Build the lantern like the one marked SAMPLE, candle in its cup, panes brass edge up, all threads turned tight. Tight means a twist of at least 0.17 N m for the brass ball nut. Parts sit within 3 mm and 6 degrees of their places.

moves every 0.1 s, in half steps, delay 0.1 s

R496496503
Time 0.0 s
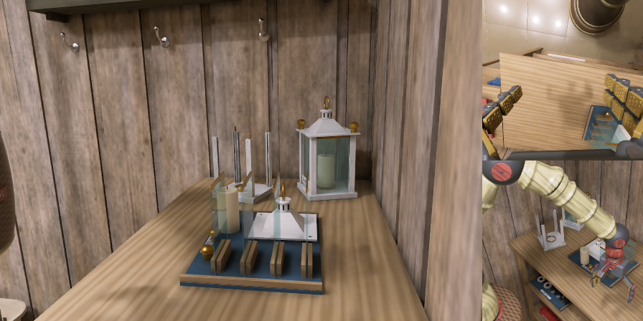C513 R406514366500600500500500600132e350375420

B502499500
B508498500
B517496500
B525495500
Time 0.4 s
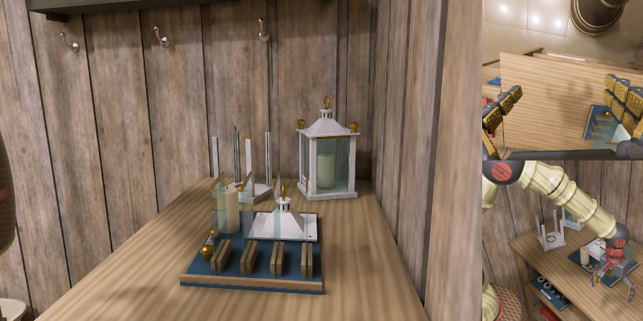C513 R407514366500600500500500600132e351375420

R506500501 B532493500
B536492500
B539491500
B540492500
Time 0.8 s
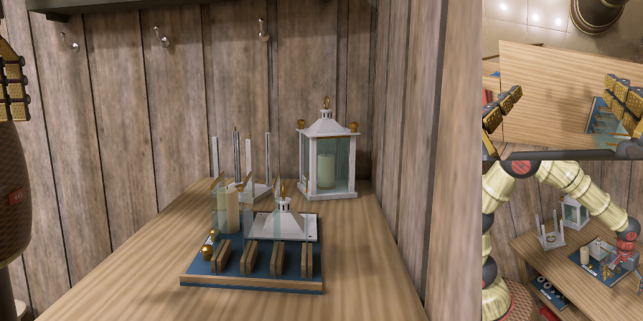C513 R422515363500600500500500600132e364375417

B538492500
B534493500
B528494501
B521495500
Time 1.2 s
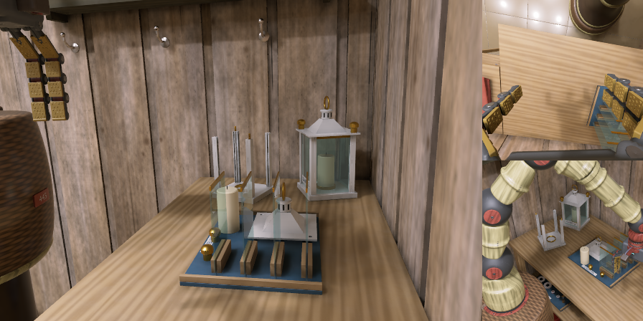C513 R436514360500600500500500600132e378375414

B512497500
hold
hold
hold
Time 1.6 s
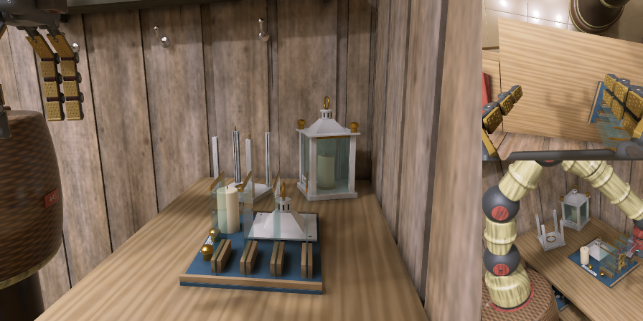C513 R440514358500600500500500600132e383374413

hold
hold
hold
hold
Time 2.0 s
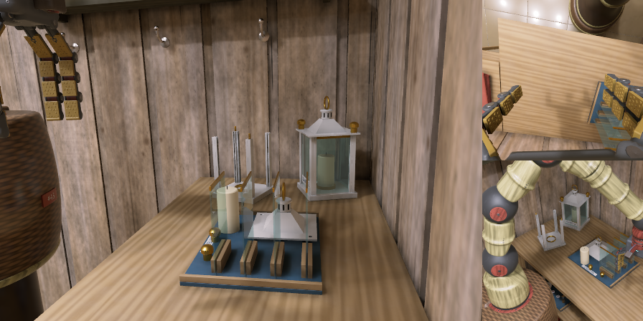C513 R440514359500600500500500600132e384375413

hold
hold
R500496516500500500460
R506498531500498500460
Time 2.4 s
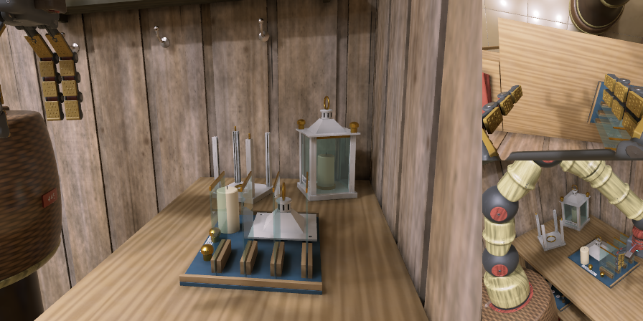C513 R440514359500600500500500600132e384375413

R512498557500490500460
R516498582500482500500
R520496603500474500460
R521496613500466500460
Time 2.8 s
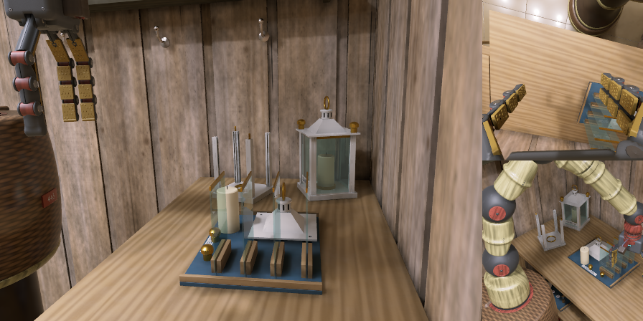C513 R443515371500600500492500600119e384373418

R522496616501462498460
R525498615503460499460
R525498615503460499460
R525500615503460499460
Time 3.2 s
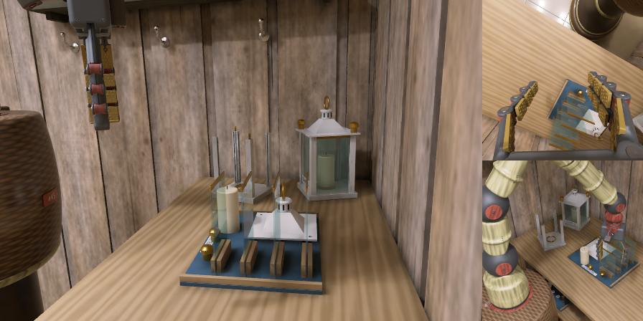C513 R448514394500600499466501594083e383371428

R523502614503460499468
R523502614503460499500
R524504617503460499500
R525504615503462499500
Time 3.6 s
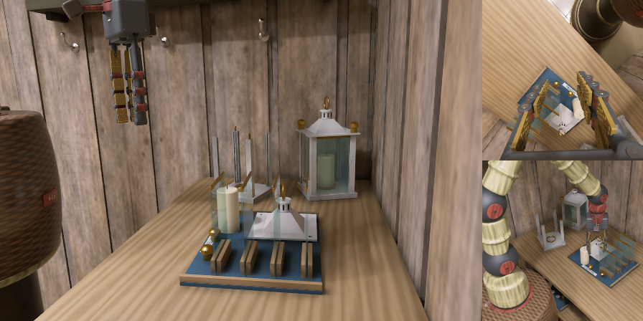C513 R453515417500600499442500582047e384370436

R525504615503462499500
R526504613503462499500
R526506613503460499500
R524508612503460499500
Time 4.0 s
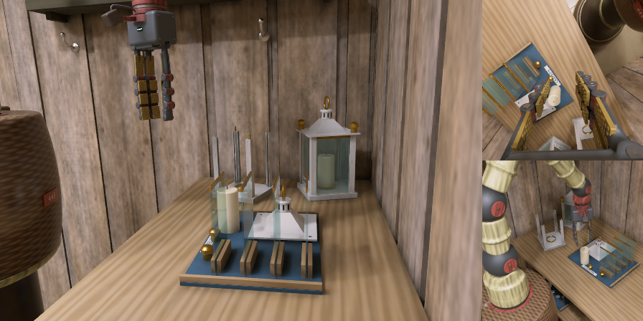C513 R459517440500600499423500564046e387371444

R524510612503460499500
R526510613503462499500
R526512613503462499500
R527512611503460499500
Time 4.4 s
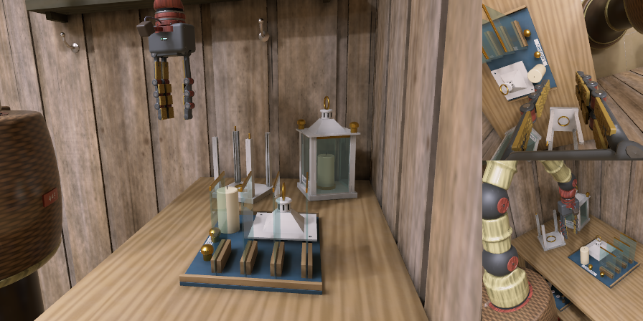C513 R464519463499600499409500541046e392373453

R525514610503460499500
R525512610503460499500
R525512610503462499500
R525512610503462499500
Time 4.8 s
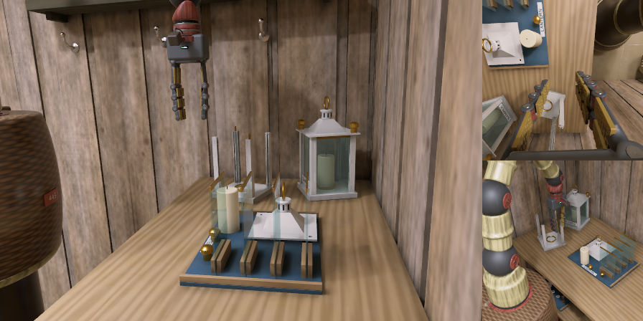C513 R469523486500600499401500515046e399377463

R527512611503464499500
R527512611503466499500
R524514603503468499500
R520516591503470499500
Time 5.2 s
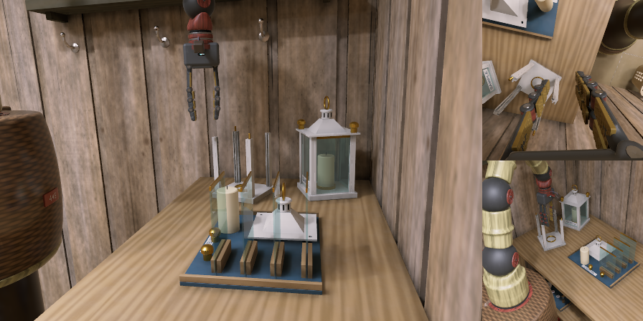C513 R475526508499600499400499490046e405383474

R516518573503476499500
R512518555503484499500
R507518532
R502514513
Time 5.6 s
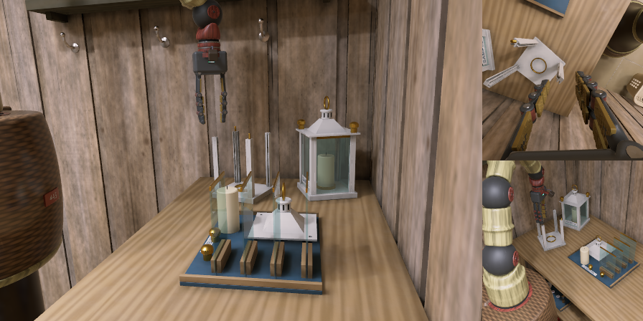C513 R478530523499600499403499476046e410389483

R499508502
hold
hold
hold
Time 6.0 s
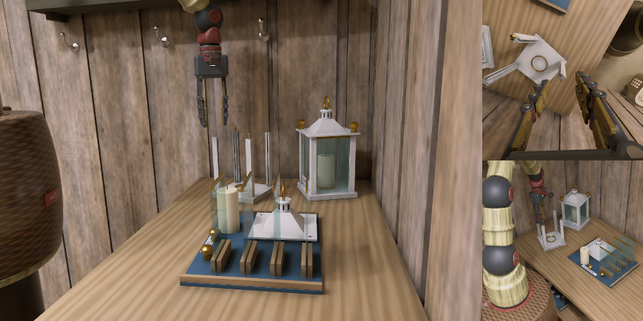C513 R478532524500600500403500476046e411391484

hold
hold
R496494495
R496492495
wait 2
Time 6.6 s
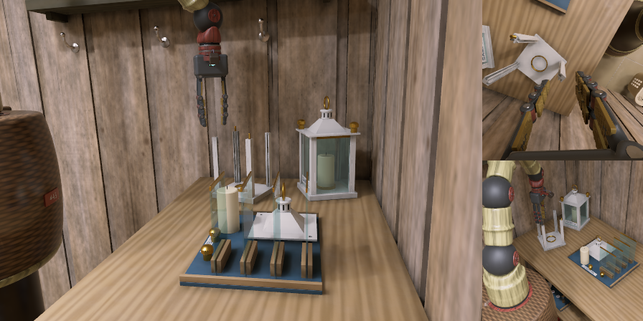C513 R478531524500600500403500476046e411391484

hold
R500508500
R500522500
R500548500
R502570501
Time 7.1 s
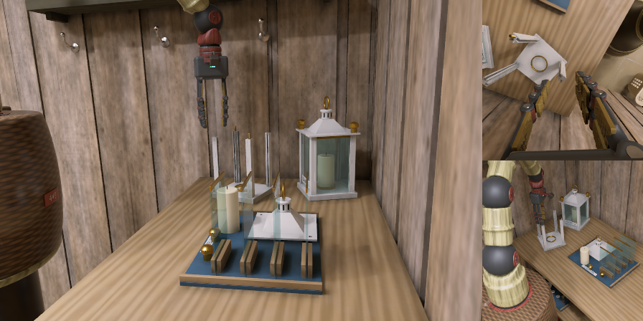C513 R478534524500600500403500476046e412392485

R500588500
R498592499501498498500
R497588498
R496580495
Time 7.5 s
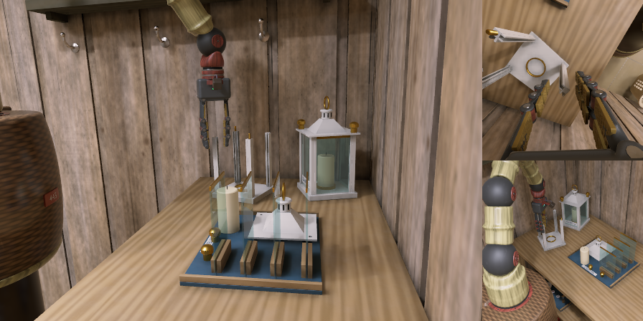C513 R479550525499600500403499475046e419402489

R496564495
R497548496501500498460
R497532498501500498460
R497520498500500500460
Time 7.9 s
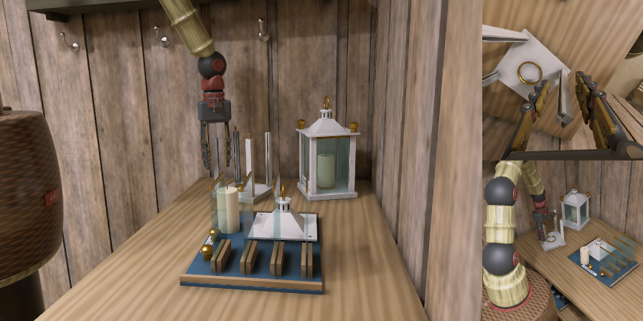C513 R479565524500600500403500475046e425411492

R498506499
hold
R498496499501500498460
R498496499501500498462
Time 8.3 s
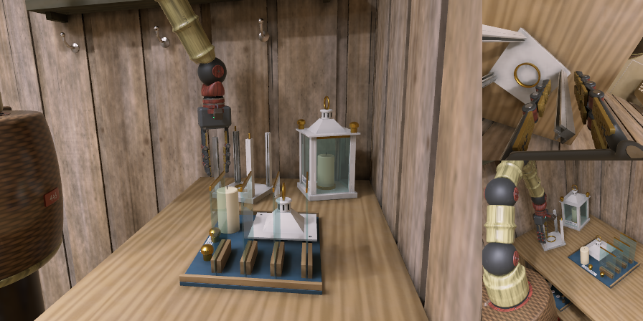C513 R479568524500600500403500475039e426413493

hold
hold
R497496496
hold
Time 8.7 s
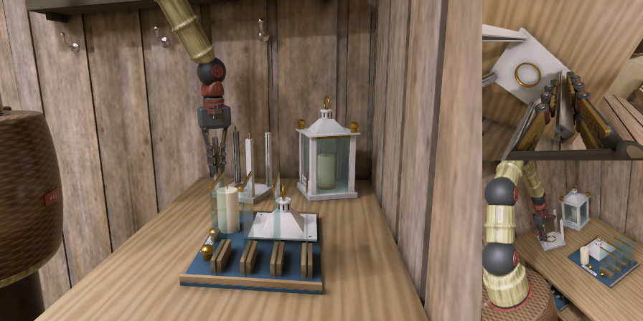C513 R479568524500600500403500475015e425413493

hold
hold
R493496492500496500500
R488494484500490500500
R481494476499484502500
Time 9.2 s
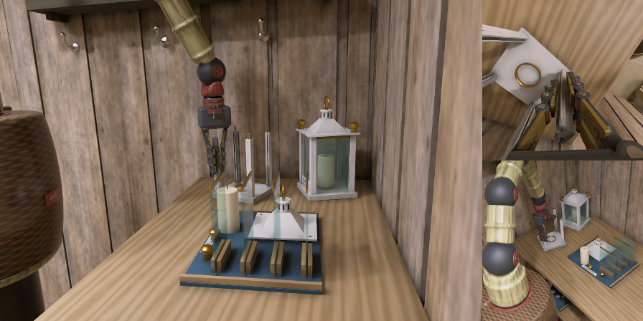C513 R479568524501600500403501474014e425413492

R473494466499478502500
R465492455496474503500
R457492446496470503500
R453492441496470503500
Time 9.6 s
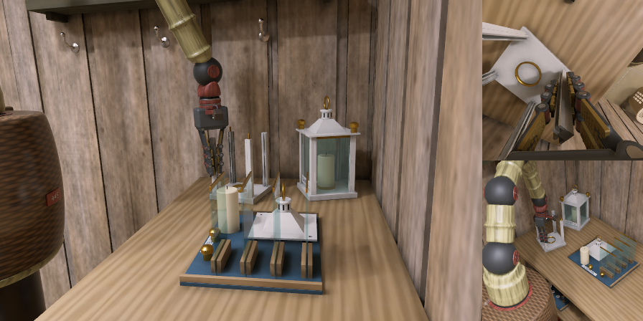C513 R477568520502600501408502462015e424410490

R449494439498470503500
R448494438497474505500
R450494442498478503500
R456494448498482503500
